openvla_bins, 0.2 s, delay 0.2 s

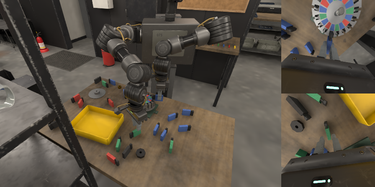R -19 160 738, 1 80 60, -57 -49 66, 25. L 110 20 873, 1 80 60, 11 -60 79, 11. Base. Camera 641, -1 -80 -60

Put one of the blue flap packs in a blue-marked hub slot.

128 130 130 127 127 128 59 128 135 133 128 128 128 0 128 128 128
